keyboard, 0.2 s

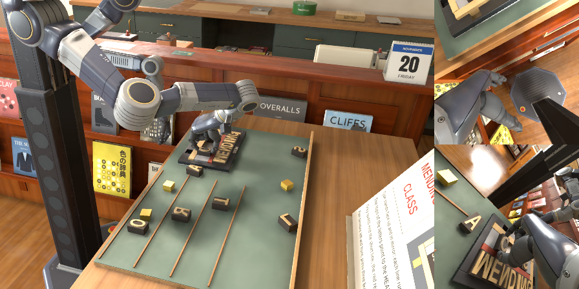R -21 596 983, 3 98 21, -96 -3 26, 23, tips 15 20 124, 15 72 125, 7 45 63, -10 43 56, -22 41 51. L -230 655 1187, -56 82 -7, -82 -54 19, 96, tips 15 12 123, 21 -106 124, 4 -106 125, -13 -107 122, -28 -104 102. Base. Camera 645, 1 51 86, 100 -3 0

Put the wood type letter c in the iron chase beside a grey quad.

R> a1 f1 s2 x15
